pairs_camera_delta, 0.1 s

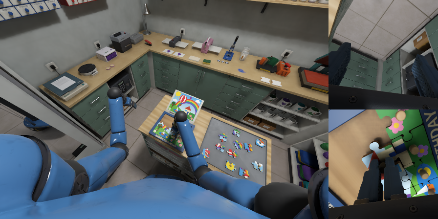R 96 177 825, 0 59 81, -74 54 -40, 10. L -270 -27 831, 4 28 96, -99 -10 7, 94. Base. Camera 822, 0 -59 -81

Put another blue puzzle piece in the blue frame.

R: position x=+0 y=+2 z=+3 grip=-10 | L: position x=+0 y=+0 z=+0 | base forward=+0 left=+0 turn_left=+0.0
